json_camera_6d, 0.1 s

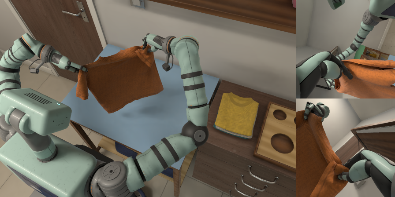R -9 -197 942, -36 17 92, -69 -71 -14, 0, tips 12 30 106, 18 41 105, 3 44 107. L -255 -103 911, 66 30 69, -65 -22 73, 0, tips 10 -63 89, 16 -28 98, 3 -63 106. Base. Camera 1125, -10 -55 -83
{"right": {"position": [-0.009, -0.197, 0.942], "rotation": [-0.632, 0.680, -0.373, -0.688, -0.713, -0.136], "gripper": 0.000, "thumb": [0.012, 0.030, 0.106], "index": [0.018, 0.041, 0.105], "middle": [0.003, 0.044, 0.107]}, "left": {"position": [-0.255, -0.103, 0.911], "rotation": [-0.364, 0.930, -0.052, -0.654, -0.215, 0.725], "gripper": 0.000, "thumb": [0.010, -0.063, 0.089], "index": [0.016, -0.028, 0.098], "middle": [0.003, -0.063, 0.106]}, "base": [0.000, 0.000, 0.000]}

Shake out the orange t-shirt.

{"right": {"position": [-0.015, -0.229, 0.926], "rotation": [-0.630, 0.681, -0.375, -0.687, -0.713, -0.140], "gripper": 0.000, "thumb": [0.018, 0.070, 0.082], "index": [0.013, 0.016, 0.089], "middle": [0.005, 0.027, 0.097]}, "left": {"position": [-0.263, -0.137, 0.894], "rotation": [-0.367, 0.929, -0.051, -0.653, -0.219, 0.725], "gripper": 0.000, "thumb": [0.018, -0.071, 0.082], "index": [0.014, -0.022, 0.094], "middle": [0.003, -0.057, 0.105]}, "base": [0.000, 0.000, 0.001]}
